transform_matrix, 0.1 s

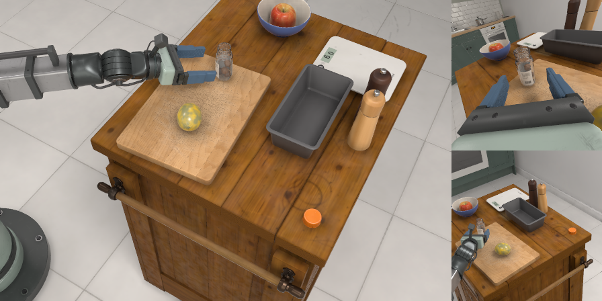R 679 536 974, 64 73 -26, 75 -66 0, 79. Camera 1169 -236 1858, -29 52 -81, 87 50 1
matrix: 0.165 0.753 0.637 0.679 0.195 -0.658 0.727 0.536 0.967 0.004 -0.255 0.974; gripper: 0.079

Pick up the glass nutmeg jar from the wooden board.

matrix: 0.170 0.753 0.635 0.701 0.194 -0.658 0.728 0.562 0.966 0.000 -0.258 0.962
